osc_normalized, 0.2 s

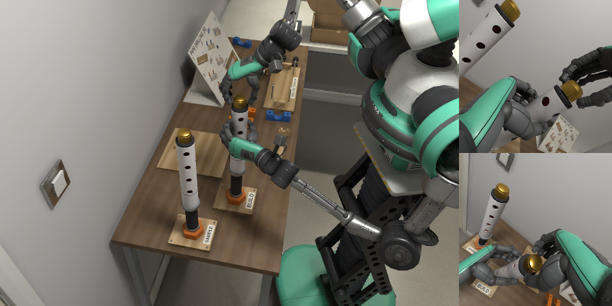R 425 -148 455, 0 -1 -100, 97 -25 0, 45, tips 15 17 124, 21 77 125, 4 77 126, -12 78 122, -28 79 109. L 428 -147 369, -5 -100 2, -100 5 0, 42, tips 15 -14 124, 21 -71 126, 4 -72 125, -13 -72 122, -28 -69 109. Base. Camera 588 718 1114, -11 -70 -70, -99 14 1

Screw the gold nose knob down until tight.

[-0.004, -0.002, -0.003, -0.007, 0.002, 0.627, 0.07, 0.000, 0.000, 0.000, 0.000, 0.000, 0.000, 0.000, 0.000, 0.000, 0.000, 0.000, 0.000, 0.000, 0.000, 0.000, 0.000, 0.000, 0.000, 0.000, 0.000, 0.000, 0.43, 0.000, 0.000, 0.000, 0.000, 0.000, 0.000, 0.000, 0.000, 0.000, 0.000, 0.000, 0.000, 0.000, 0.000, 0.000, 0.000, 0.000, 0.000]
